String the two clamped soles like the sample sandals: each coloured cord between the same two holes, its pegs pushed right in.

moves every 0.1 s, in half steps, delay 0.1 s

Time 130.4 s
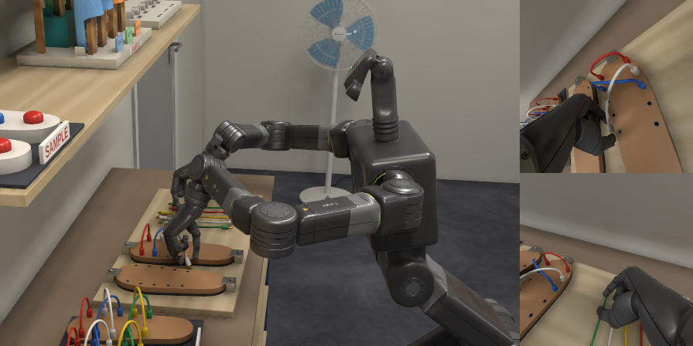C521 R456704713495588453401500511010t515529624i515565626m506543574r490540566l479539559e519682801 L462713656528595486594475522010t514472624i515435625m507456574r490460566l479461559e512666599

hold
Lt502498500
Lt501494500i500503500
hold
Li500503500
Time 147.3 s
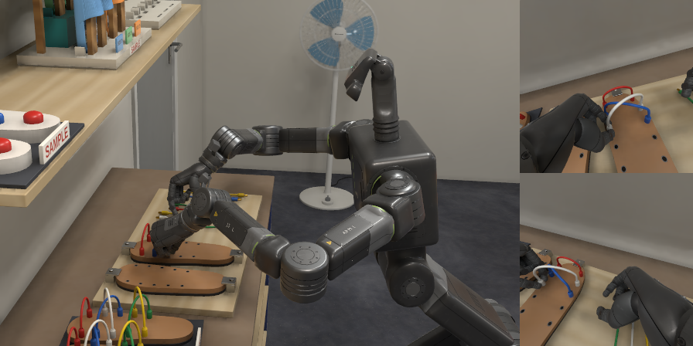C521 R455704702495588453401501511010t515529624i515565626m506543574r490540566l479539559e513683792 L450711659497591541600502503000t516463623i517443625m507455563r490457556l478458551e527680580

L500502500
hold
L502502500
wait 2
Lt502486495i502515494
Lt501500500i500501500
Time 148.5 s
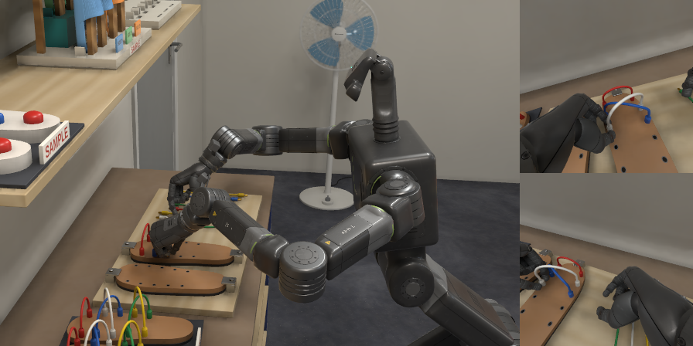C521 R454704701495588453401500511010t515529624i515565626m506543574r490540566l479539559e513683792 L449711659498591541600501503003t516466624i517440626m507455563r490457556l478458551e527680581

hold
L502494500
L502488502496500499500
L503482504494500499500
L503482506494500499500m500500502r500501501l500501501
L503482504494500499500i499499500m500501505r500500503l500500503
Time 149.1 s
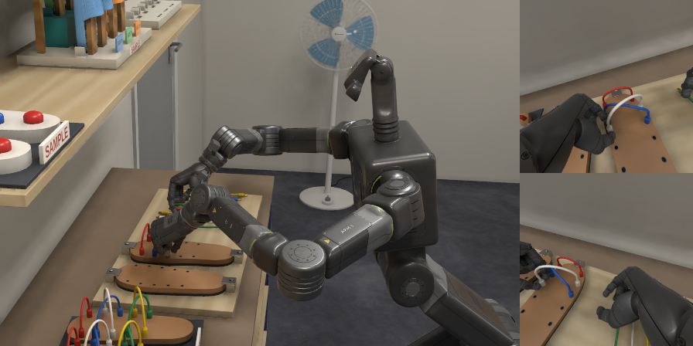C521 R455704701495588453401500511010t515529624i515565626m506543574r490540566l479539559e513683792 L450709660498592539600501503005t516468624i517440626m507455563r490457556l478458551e526679581

L503482504492500499500
L503486504i499499500m500501505r500501504l501502505
Li499499500m499500505r500500503
Lt499501501m499500505r500503504l500501502
Lm500501503r500502503l500500502
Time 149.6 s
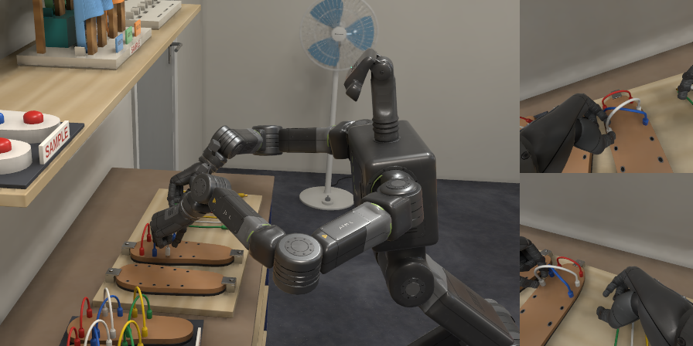C521 R455704702495588453401500511010t515529624i515565626m506543574r490540566l479539559e513683792 L450706660498594534600501503005t516468624i516439626m507456570r490458561l478460556e524676583

Lm500500502r500502503l501501502
L502498498t500495500i500506500m500500502r500500503l501501503
L503500496t500494500
Lt500494500i500506500l500500501
Lt500494500i501507500
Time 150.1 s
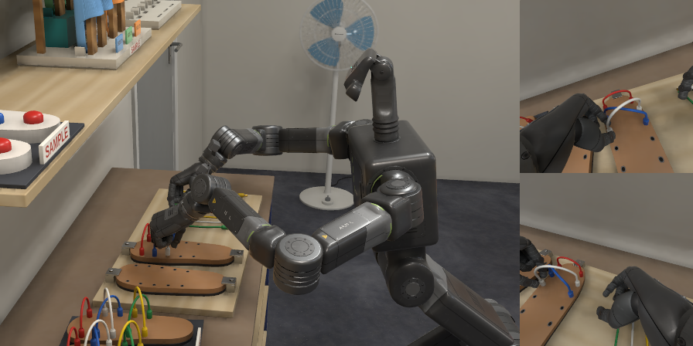C521 R455704702495588453401500511010t515529624i515565626m506543574r490540566l479539559e513683792 L450706660498594535600501503001t515465625i516442626m506457574r490460566l479461560e524676583

Lt500494500
L502500500t500494500i501507499
Lt500491499i500503499
Lt500492497i501509497
L502506500498500498500t501481493i503519493m500500497r500500498l500500498
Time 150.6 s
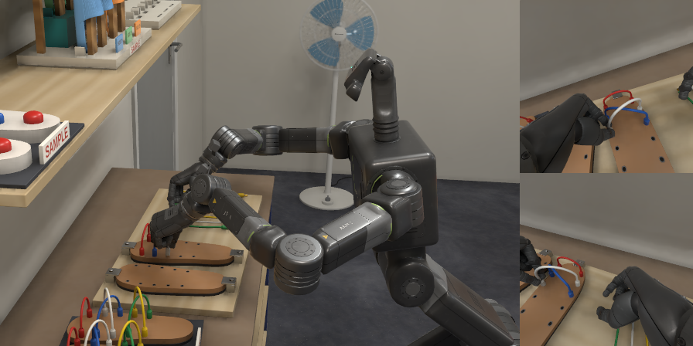C521 R455704701495588453401500511010t515529624i515565626m506543574r490540566l479539559e513683792 L450706660498594535600501503000t515462626i516445626m506457574r490460566l479461560e524676583

L500514498t503472488i505527488r500500497l501500497
L502520498t503468486i506528486m500500497
L504526497t502473489i504524489m500500497r500500497l501499497
L503528496t501479492i503518493m500500497r500500497
L500532498t501485495i502512496m500500497l500500498
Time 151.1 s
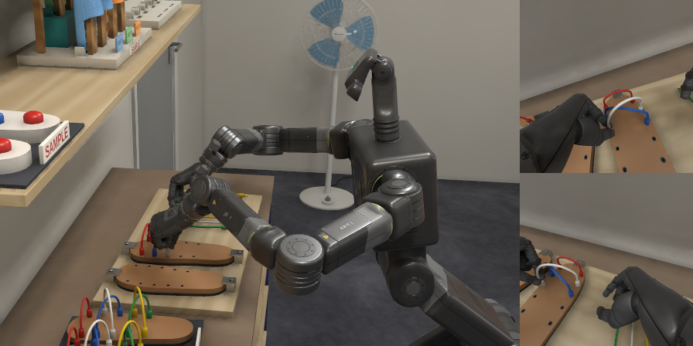C521 R455704702495588453401500511010t515529624i515565626m506543574r490540566l479539559e513683792 L450707659498594535600501503000t515462626i517448626m506457571r490460563l479461557e525677583

L500532500t500487496i500510497r500499498l500499499
L503532496r500499500
L505532495m500500501l500500501
L507532495
L508532497
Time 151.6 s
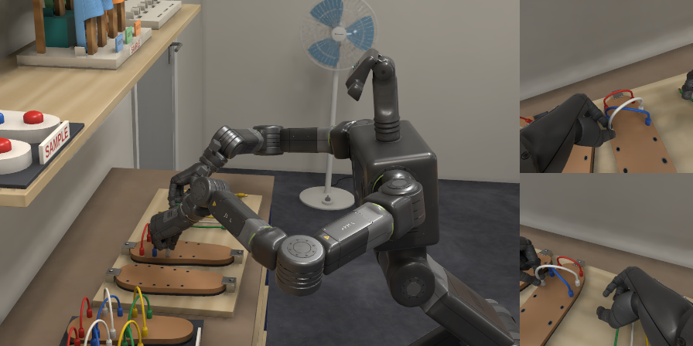C521 R455704702495588453401500511010t515529624i515565626m506543574r490540566l479539559e513683792 L449707659497594535600502503000t515464626i517449625m506457568r490459561l479460555e525677582

hold
L508532501
hold
L504530503
L502530500
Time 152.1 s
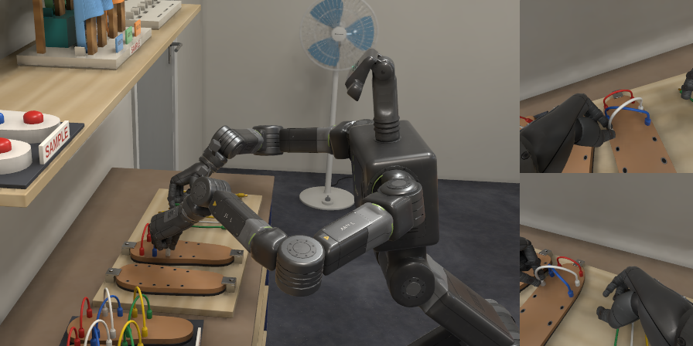C521 R455704702495588453401500511010t515529624i515565626m506543574r490540566l479539559e513683792 L449707659497594535600502503000t515464626i517449625m506457569r490459561l479460556e525677582

L502524498
L504514499
L504508501
hold
Lm500500501r500500501
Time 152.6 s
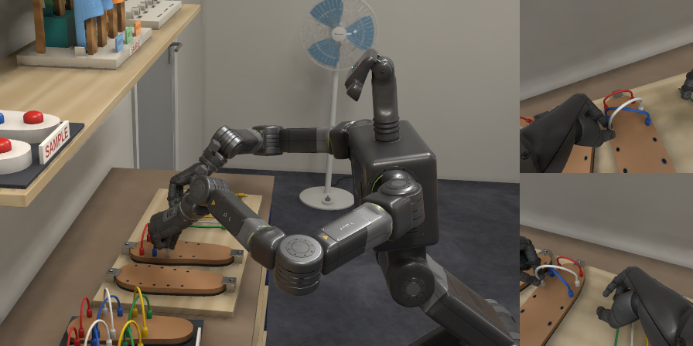C521 R454704702495588453401501511010t515529624i515565626m506543574r490540566l479539559e512683792 L449707659498594535600501503000t515464626i517449625m506457569r490459561l479460556e524677583

hold
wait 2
L504512499
L504520497
L504526497
L502530498
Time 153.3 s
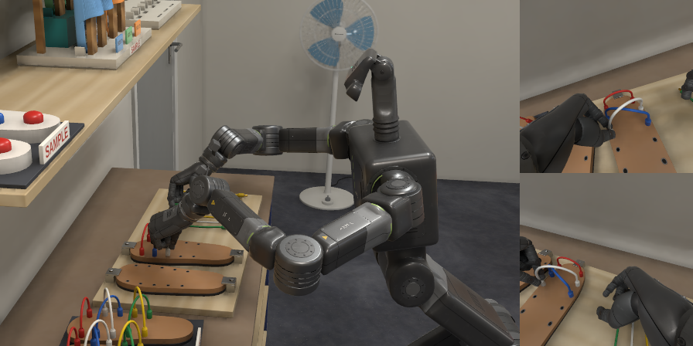C521 R455704702495588453401500511010t515529624i515565626m506543574r490540566l479539559e513683792 L449707659498594535600501503000t515464626i517449625m506457570r490459562l479460556e524677583

L500532498
L501532496
L505526495
L509526493498500498500
L511526493
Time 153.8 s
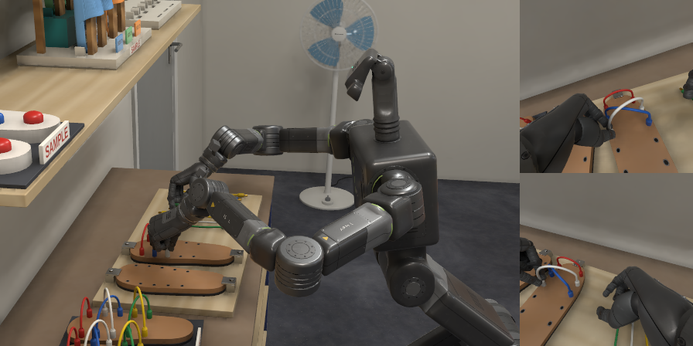C521 R455704702495588453401500511010t515529624i515565626m506543574r490540566l479539559e513683792 L449708659498594535600501503000t515464626i517449625m506457570r490459562l479460556e525678583

L511526495
L512526500
L510526501
L508526503e497500504
L504526501
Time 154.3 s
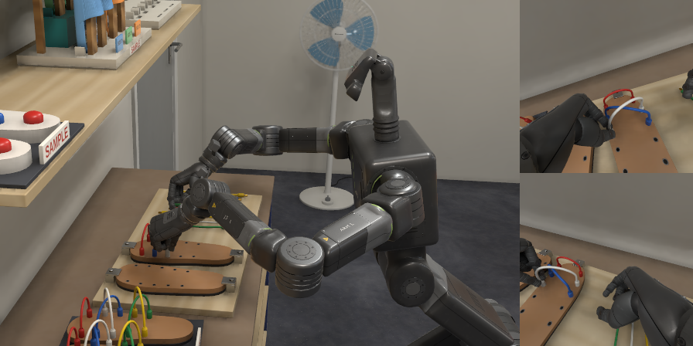C521 R455704702495588453401500511010t515529624i515565626m506543574r490540566l479539559e513683792 L449708659497593535600502503000t515464626i517449625m506457570r490459562l479460556e525678582

L502524498
L504514499
L506504501
L506502501
hold
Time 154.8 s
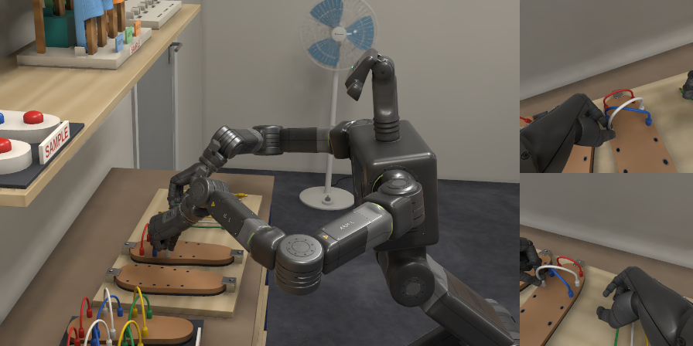C521 R454704702495588453401501511010t515529624i515565626m506543574r490540566l479539559e513683792 L449708659498594535600501503000t515464626i517449625m506457570r490459562l479460556e524677583

hold
hold
hold
Lt501490497i501503499m500500501r500500501l500500501
Lt500500498i499494500m500500503r499500502l500500502
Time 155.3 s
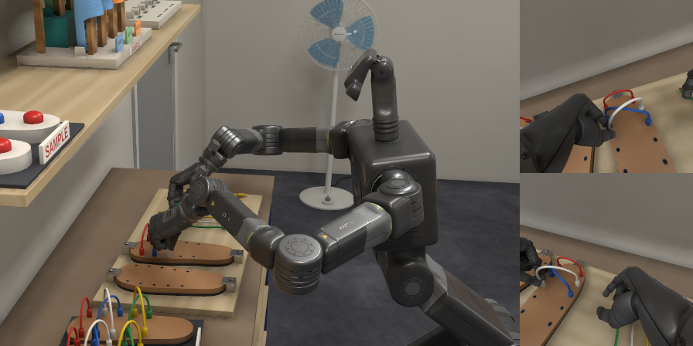C521 R455704702495588453401500511010t515529624i515565626m506543574r490540566l479539559e513683792 L449707659498594535600501503000t515464626i517449625m506457570r490459562l479460556e524677583

Lt500506498i498487500m500500504r500501503l501501503
Lt500506498i498483500r500501503
Lt500506499i498486498r500500502l500500502
Lt500503500i500495499r500500501l500500501
Li500501500
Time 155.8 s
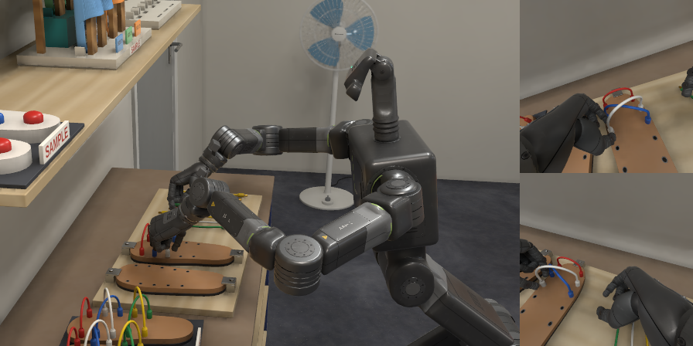C521 R455704701495588453401500511010t515529624i515565626m506543574r490540566l479539559e513683792 L449708659499594534600500503010t515470624i515434625m506456574r490460565l479461559e525677583

hold
hold
hold
R500496502505492505500 L503476496
R497492504513484510500 L505458491
R495490505516478514500 L519450480502502500500
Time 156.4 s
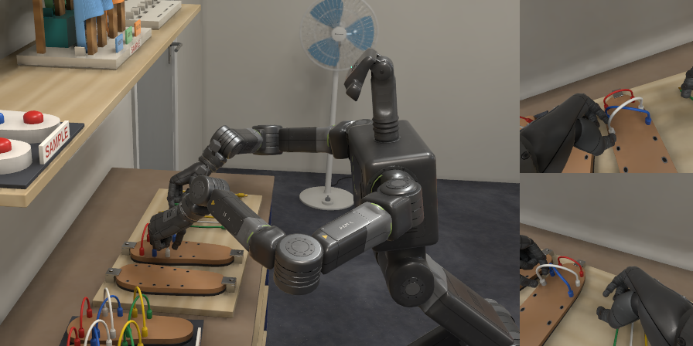C521 R454703702495589455400498507010t515529624i515565626m506543574r490540566l479539559e513683792 L449705659499594534600500503010t515471624i515436625m506457574r490460566l479461560e525676583

R495490505518474515500 L538464471504504499500
R495490505520472517500 L562480458506506501500
R495488505520472517500 L579498450508508501500
R497490506520472517500e499480506 L588508445508510499500
R497488508520472517500 L592510446508510497500
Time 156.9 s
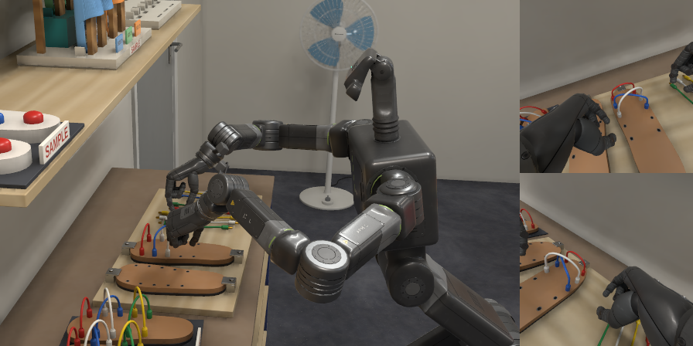C521 R452701704491595470403485482010t515529624i515565626m506543574r490540566l479539559e513679793 L463700649500592539600501498010t515471624i515436625m506457574r490460566l479461560e535674572

R495490507520472517500 L592510446510510499500e608488444
R495490507520472517500 L588510447510510499500
R495490507520472517500 L579508454508508499500
R495488507520472517500 L566506462506506499500
R497492508520472515500 L537502479504504499500
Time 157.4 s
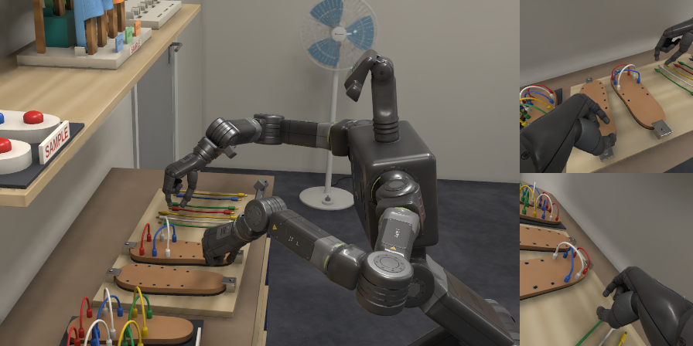C521 R450699706483597485414477454010t515529624i515565626m506543574r490540566l479539559e513675795 L485703635504589546600501491010t515471624i515436625m506457574r490460566l479461560e563672558

R497494510518472515500 L513500494
R495496509518472517500
R495498509520472517500
R497506510520472517500
R497512510520472517500
